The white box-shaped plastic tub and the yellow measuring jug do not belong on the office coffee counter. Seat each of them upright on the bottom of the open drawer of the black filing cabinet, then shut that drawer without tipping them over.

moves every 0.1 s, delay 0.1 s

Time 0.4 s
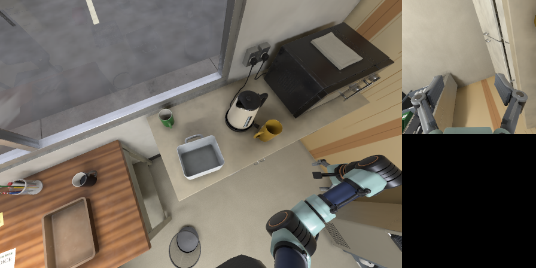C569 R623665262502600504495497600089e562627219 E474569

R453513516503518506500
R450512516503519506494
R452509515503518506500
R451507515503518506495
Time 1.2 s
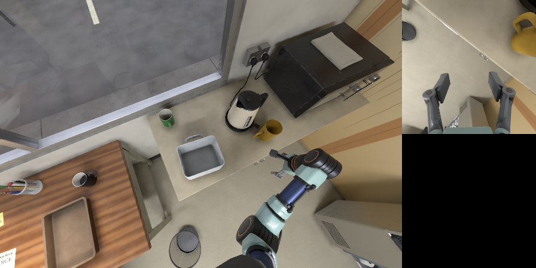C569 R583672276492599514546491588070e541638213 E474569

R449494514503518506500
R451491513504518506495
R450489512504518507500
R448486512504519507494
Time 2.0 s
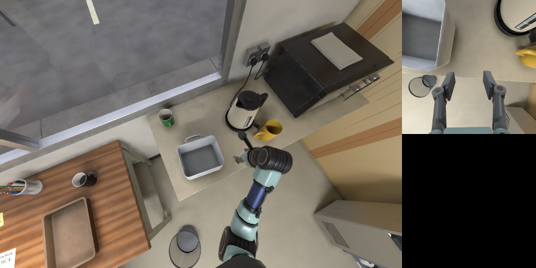C569 R541661286488595529586495551052e525642206 E474569

R459480508503514505500
R469485506503510504500
R481491504502506503500
hold
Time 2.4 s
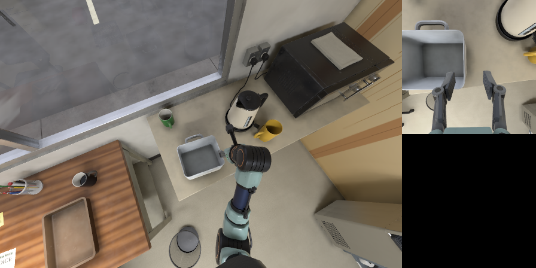C569 R525654289489593535594499534052e522643206 E474569

R499499501
R500499500500500501500
hold
R500500500
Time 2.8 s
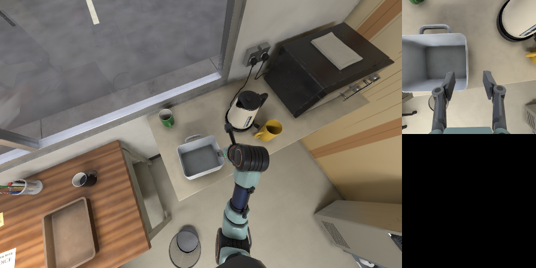C569 R524653289488593536595500533052e521643206 E474569

R499508502
R496520505500500500496
R494531507500501500500
R493537509500501500492
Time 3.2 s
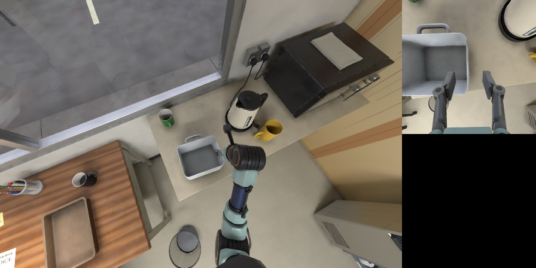C569 R524657290488593535595500533050e521643205 E474569

R493538511
R494537512500500500495
R496532512
R497526510
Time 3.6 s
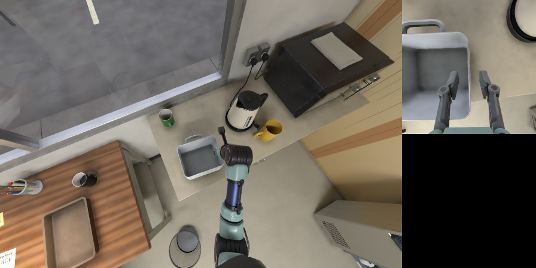C569 R521674295488593534595501532038e520643203 E474569

R498517507
hold
hold
R500500500501500500462
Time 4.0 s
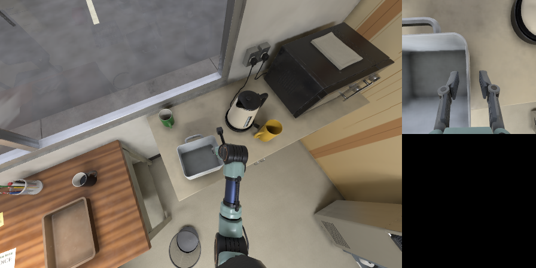C569 R520680298488593535595501532038e520643203 E474569

hold
hold
hold
hold
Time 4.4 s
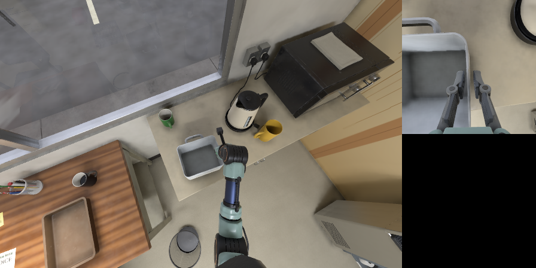C569 R520680298488593536595500532016e520643203 E474569

hold
hold
hold
R500488500
R500476498500501500500
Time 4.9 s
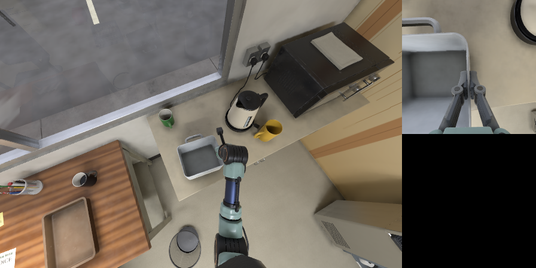C569 R520680298488593536595500532003e520643203 E474569

R502469493500502500500
R506470485
R512474472500504501500
R516478462500506501500
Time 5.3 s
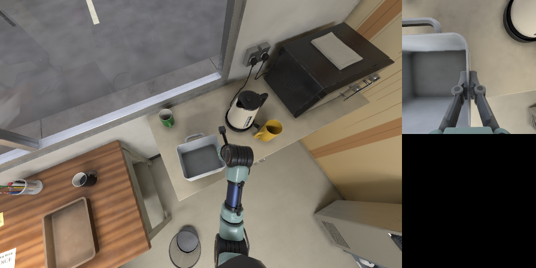C569 R522668293489593536595500530003e520643202 E474569

R518484458499507500500
R518486461499507500500
R515489468499506501500
R510493478500504501500
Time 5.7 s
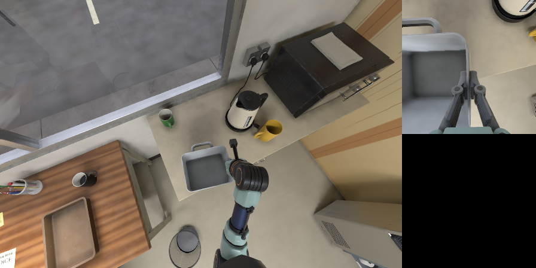C569 R529661276493593537598500521003e519644191 E474569

R506496489
hold
R500499500
hold
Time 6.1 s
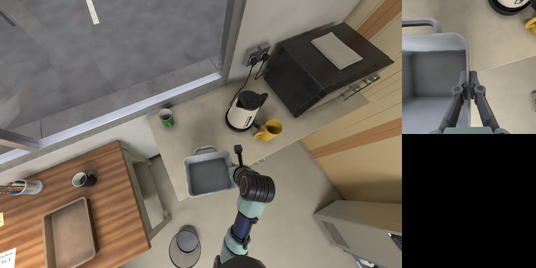C569 R531660272493592537598499518003e518644186 E474569

E499500
E487496
E465488
E435478
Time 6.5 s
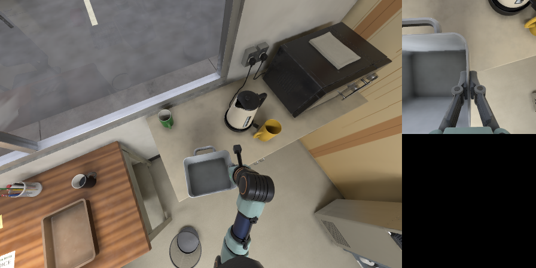C569 R530660273493593537598499521003e519644186 E473568

E404467
R500499500499500502500 E376458
E354450
E338445
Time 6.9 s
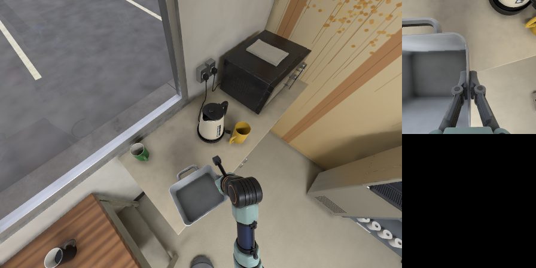C562 R516662279481593532586500551003e533646194 E454562

E331442
E330442
E338445
E354450
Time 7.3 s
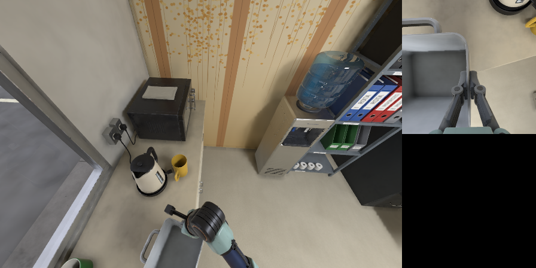C547 R478667276464593509526500597003e549651227 E409547

E375458
E403467
E435478
hold
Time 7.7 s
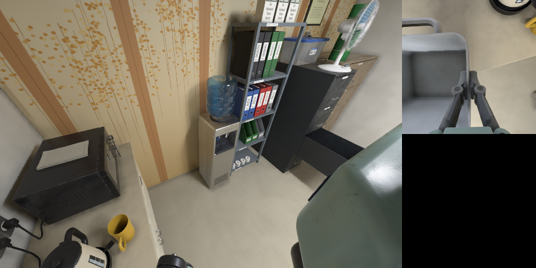C538 R458671260463593491478500598003e544655250 E382537

hold
hold
hold
hold
hold
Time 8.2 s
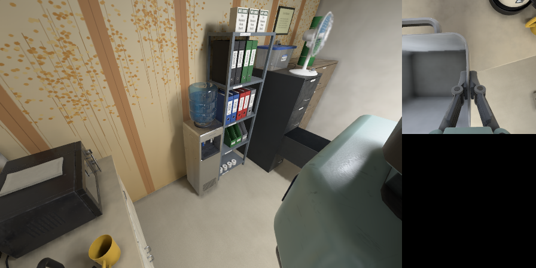C535 R455671255465593487467500594003e541656255 E375535

hold
B499499499
B495498497
B490495495
B484493492
B479490488
